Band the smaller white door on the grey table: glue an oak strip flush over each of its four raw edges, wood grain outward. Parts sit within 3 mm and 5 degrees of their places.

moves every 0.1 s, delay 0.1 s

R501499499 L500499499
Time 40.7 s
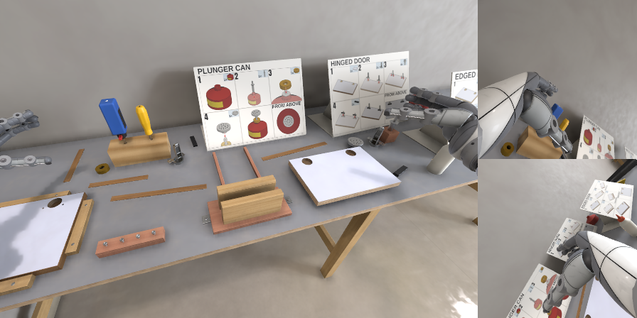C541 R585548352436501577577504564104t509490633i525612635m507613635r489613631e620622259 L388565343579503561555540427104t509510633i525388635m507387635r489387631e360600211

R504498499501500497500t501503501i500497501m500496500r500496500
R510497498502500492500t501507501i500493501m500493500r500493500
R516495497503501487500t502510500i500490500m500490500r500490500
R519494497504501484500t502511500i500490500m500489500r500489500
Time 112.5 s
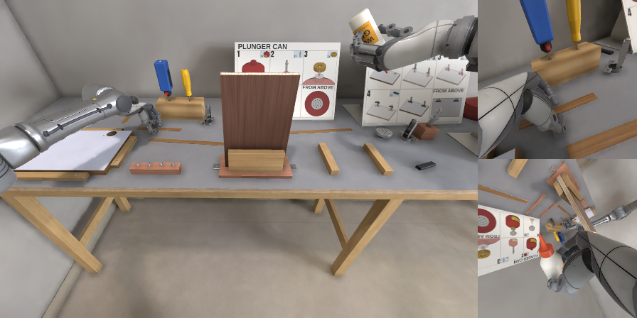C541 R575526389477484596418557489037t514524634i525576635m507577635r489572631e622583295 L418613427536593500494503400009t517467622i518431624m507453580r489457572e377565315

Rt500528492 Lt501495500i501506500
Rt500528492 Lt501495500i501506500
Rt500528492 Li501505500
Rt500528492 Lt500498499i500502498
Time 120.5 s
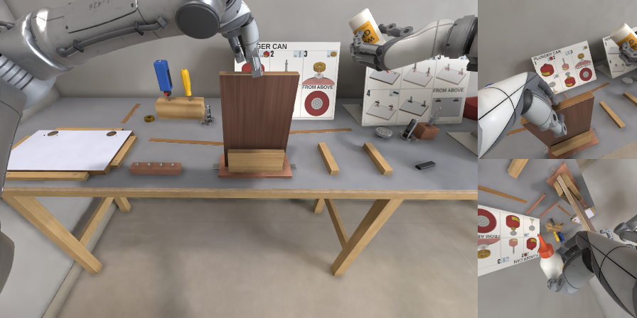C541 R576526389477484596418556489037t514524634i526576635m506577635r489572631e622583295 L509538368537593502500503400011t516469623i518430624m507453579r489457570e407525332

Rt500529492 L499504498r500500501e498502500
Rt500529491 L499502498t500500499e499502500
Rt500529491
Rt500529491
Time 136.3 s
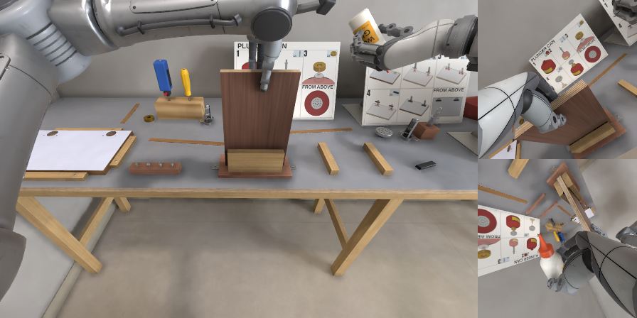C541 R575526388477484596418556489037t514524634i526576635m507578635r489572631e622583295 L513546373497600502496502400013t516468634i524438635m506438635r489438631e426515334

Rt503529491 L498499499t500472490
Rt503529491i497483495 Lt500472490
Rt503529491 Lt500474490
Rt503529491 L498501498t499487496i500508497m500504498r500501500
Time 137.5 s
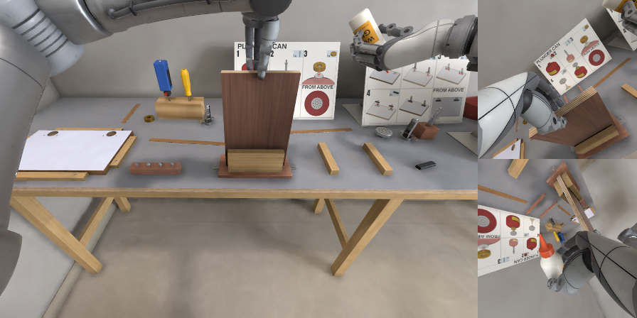C541 R575526388477484596418556489037t514524634i525576635m507578635r489572631e622583295 L511539374498600503498503400020t515471634i524435636m506434635r489435631e425512332

Rt503529492 L457484519509486493500t499508500i501488500m500488500r500488500
Rt503529491 L455487520509486493500t499504500i501493500r500491500e470503492
Rt503529491 L456488520509486494500t500501500e471503491
Rt503529491 L457488520509486494500e474505492
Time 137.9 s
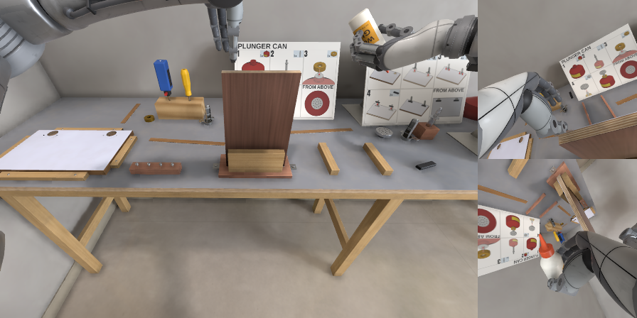C541 R575526389477484596418556489037t514524634i525576635m507577635r489572631e622583295 L495531383506599516518515403043t514480634i525420636m506420635r489421631e413512329

Rt503529491 L457488520509486493500e476507492
R490495499500500501500t503529491 L456490521509485493500e477507492
R477490498500500503500t503529491 L456491521509485494500
R464484497499501504500t503529492i498483496 L457493521509485494500
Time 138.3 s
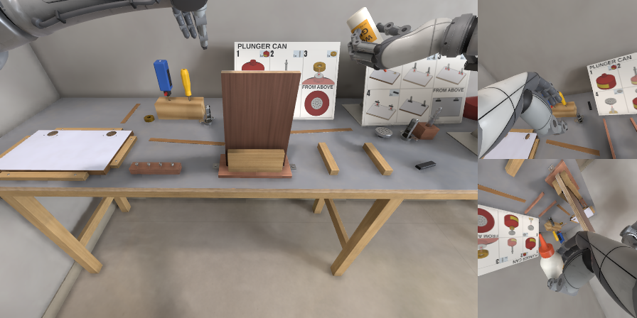C541 R574526389477484596418556489037t514524634i525576635m507578635r489572631e621583295 L476526393511594531541524412044t514479634i525420636m506419635r489419631e401514324

R456481496498501505500t503529492 L457497522508485493500
R452479496498501506500t503529491e479489522 L457501523506484493500
R451480496498500506500t503529491e476489523 L459505523505483494500e492509498
R450482496498500506500t503529491e475489521 L460509524504483494500e494509499
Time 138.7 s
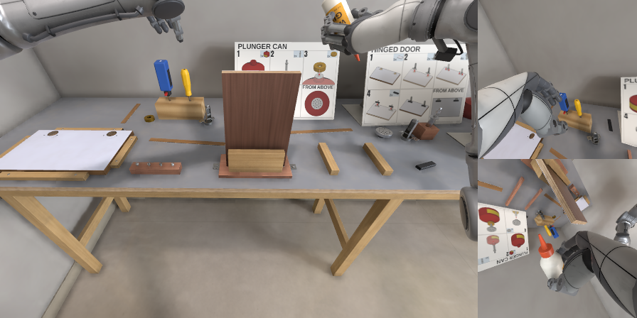C541 R554517388480485597413548489037t514524634i525577635m507578635r489572631e615578303 L455524405512589545565527429044t514479634i525420636m506419635r489419631e394518322

R450485495498501507500t503529491e474490520 L461513524504483494500
R449488495498501507500t503529491m499488496e472493519 L462517524502483494500
R448492496498500506500t503529491e470495518 L463521524501483494500
R448496496498500506500t503529491e468497517 L465524525500483494500
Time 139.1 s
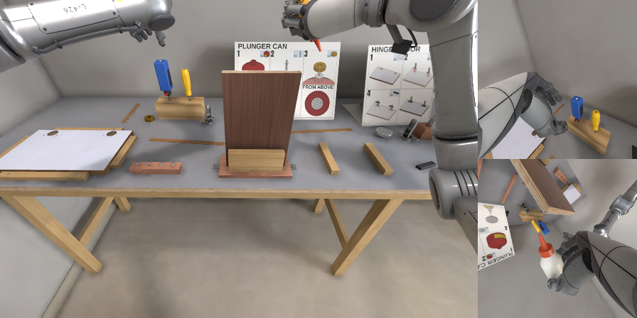C541 R532512386483487598408539490037t514524634i525577635m507578635r489572631e604573312 L437531417508586550583522449044t514479634i525420636m506419635r489419631e391522322

R448499495498501507500t503529491 L466527525499483495500
R449501495498501507500t503529491 L467529525498483495500
R449503496498500507500t503529491 L468530524498483494500
R450504496498500507500t503529491 L469529524498483494500
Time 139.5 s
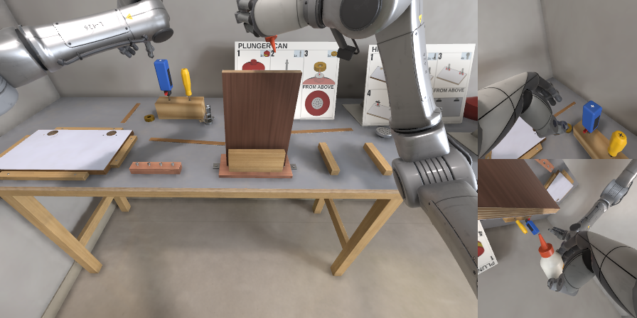C541 R509512385486489598405529490037t514524634i525577635m506578635r489572631e590572319 L422543428503587549595513472044t514479634i525420636m506419635r489419631e394528325

R451505496498501506500t503529491 L470529523498483494500e524512515
R458504495499501505500t503529491 L475525520499486495500
R469503496499500504500t503529491 L481517515500489497500
R482502497t503529491i498482495 L490510508500493498500
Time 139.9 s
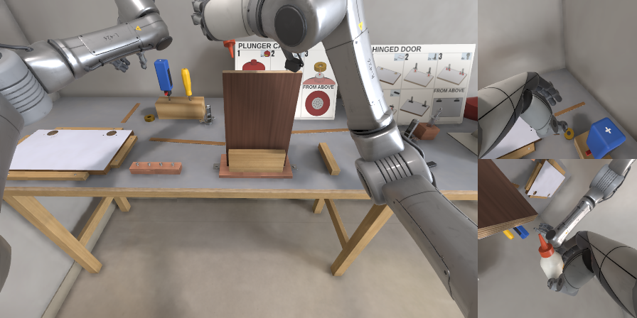C541 R490514384488490599403521491037t514524634i525577635m506578635r489572631e574573322 L410555437500588547600504493044t514479634i525420636m506419635r489419631e403533331

R494500498500500501500t503529491 L498503502
Rt503529491
Rt503529491
Rt503529491
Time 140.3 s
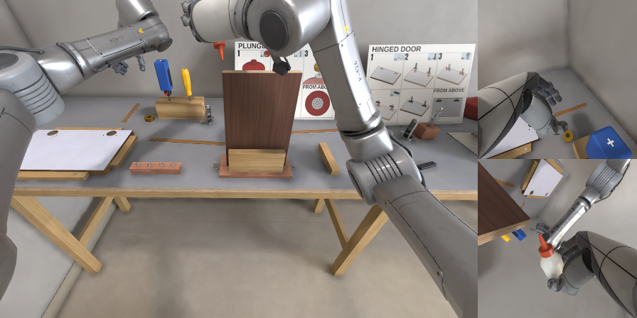C541 R485515384489491599402519491037t514524634i525577635m506578635r489572631e570574323 L407558440499588547600502499044t514479634i525420636m506419635r489419631e406535333

Rt503529491 L501499498
Rt503529491 Li500499500
Rt503529491 Lt499504501i499494501m500506497r500502500
Rt503529491 Lt498513502i497483502m499523484r499516493
Rt503529491 Lt496523500i495476500m499530466r499532474
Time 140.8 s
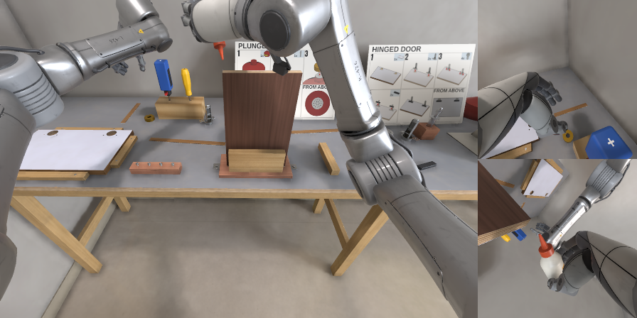C541 R485515384489491599402519491037t514524634i525577635m506578635r489572631e570574323 L407558440499588547600502499045t514480634i525418636m506420635r489419631e406535333

Rt503529491 Lt496524498i494478498m500526452r500534453
Rt503529491 Lt497519497i494484497m501513465r501521451
Rt503529491 Lm501503483r501507467
Rt503529491 Lm501501494
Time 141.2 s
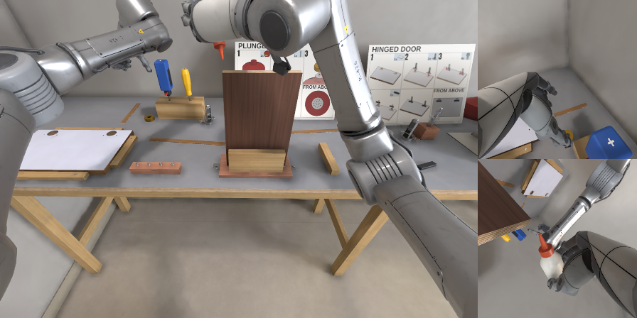C541 R485515384489491599402519491037t514524634i525577635m506578635r489572631e570574323 L407558440499588547600502499067t509506634i518391635m506453588r488456586e406535333

Rt503529491 Lm500500495r500500495
Rt503529491 Lm500500496
Rt503529491
Rt503529491
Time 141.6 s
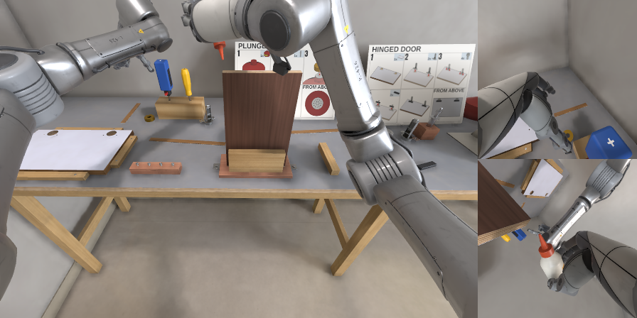C541 R485515384489491599402519491037t514524634i525577635m506578635r489572631e570574323 L407558440499588547600502499074t509510633i516388634m506453580r489457571e406535333

Rt503529491
Rt503529491
Rt503529491
Rt503529491
Rt503529491
Rt503529491
Rt503529491
Rt503529491
Rt503529491
Rt503529491
Rt503529491
Rt503529491
Rt503529491
Rt503529491
Rt503529491
Rt503529491 Lt500498501i500503501
R501501499t503529491 Lt501493501i500508501
R501506501t503529491 Lt502490501i500511501
R501509502t503529491 Lt502490500i500511500
R501510502500500501500t503529491 Lt501493500i500510499
